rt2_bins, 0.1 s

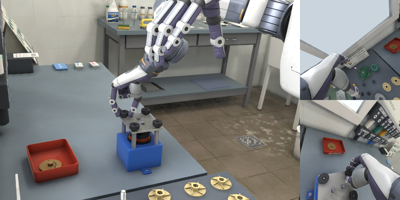R 545 -224 137, 1 0 -100, 79 -62 0, 17, tips 14 31 124, 24 63 126, 6 63 125, -10 40 60, -21 40 55. L 572 117 391, 0 0 -100, -100 0 0, 96, tips 15 12 123, 21 -106 124, 4 -106 125, -13 -107 122, -28 -104 102. Base. Camera 819 528 505, -39 -84 -38, -92 39 6

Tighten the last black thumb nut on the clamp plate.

0 128 128 127 128 128 90 250 128 130 127 128 127 128 127 126 127 128 128 128 128 128 128 128 128 128 128 128 128 0 128 128 128 128 128 128 128 128 128 128 128 128 128 128 128 128 128 128
